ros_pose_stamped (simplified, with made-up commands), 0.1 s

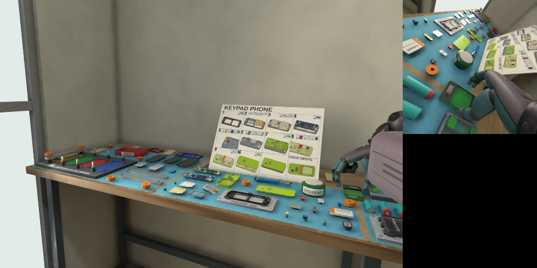R 602 -4 833, 0 0 -100, 27 96 0, 62, tips 15 8 124, 24 85 125, 6 85 125, -10 40 66, -21 39 60. Base. Camera -270 358 1130, 97 16 -17, 16 -99 2
pose: {position: {x: 0.6022, y: -0.0038, z: 0.8326}, orientation: {x: 0.135, y: 0.991, z: 0.000, w: 0.001}}
gripper: {position: 0.0623}
thumb: {thumb_x: 0.0153, thumb_y: 0.0080, thumb_z: 0.1244}
index: {index_x: 0.0238, index_y: 0.0852, index_z: 0.1254}
middle: {middle_x: 0.0061, middle_y: 0.0854, middle_z: 0.1253}
ring: {ring_x: -0.0101, ring_y: 0.0400, ring_z: 0.0661}
little: {little_x: -0.0214, little_y: 0.0393, little_z: 0.0597}
base: {forward: 0.0000, left: 0.0000, turn_left: 0.000}

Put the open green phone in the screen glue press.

pose: {position: {x: 0.6022, y: -0.0038, z: 0.8199}, orientation: {x: 0.135, y: 0.991, z: 0.000, w: 0.002}}
gripper: {position: 0.0621}
thumb: {thumb_x: 0.0155, thumb_y: 0.0081, thumb_z: 0.1244}
index: {index_x: 0.0238, index_y: 0.0847, index_z: 0.1251}
middle: {middle_x: 0.0062, middle_y: 0.0848, middle_z: 0.1253}
ring: {ring_x: -0.0101, ring_y: 0.0400, ring_z: 0.0664}
little: {little_x: -0.0207, little_y: 0.0396, little_z: 0.0598}
